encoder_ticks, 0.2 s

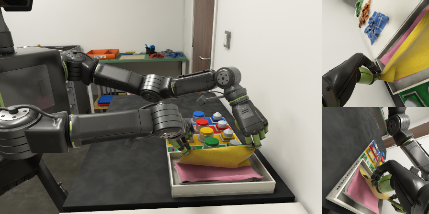R joints 84 -11 -84 37 -55 62 79, 539 213 107, 28 37 -88, -63 77 12, 0, tips 15 41 122, 23 55 124, 6 55 124, -10 43 56, -22 42 51. L joints 69 29 -32 49 51 -73 -58, 699 348 109, 24 36 -90, -63 77 14, 0, tips 16 -38 125, 24 -51 126, 6 -50 125, -10 -43 56, -22 -42 51. Torso joints 394. Base. Camera 809 -310 494, -52 76 -38, 83 56 -2
3003,1919,1092,2466,1427,2757,2943,0,15,41,122,23,55,124,6,55,124,-10,43,56,-22,42,51,2835,2373,1685,2607,2631,1213,1388,0,16,-38,125,24,-51,126,6,-50,125,-10,-43,56,-22,-42,51,394,0,0,2048

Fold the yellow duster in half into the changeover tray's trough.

2997,1921,1097,2457,1432,2763,2931,0,16,44,121,23,54,123,6,54,123,-11,42,56,-21,42,51,2841,2361,1676,2592,2620,1216,1388,0,17,-52,120,22,-45,123,6,-45,123,-10,-43,56,-22,-42,51,394,0,0,2048
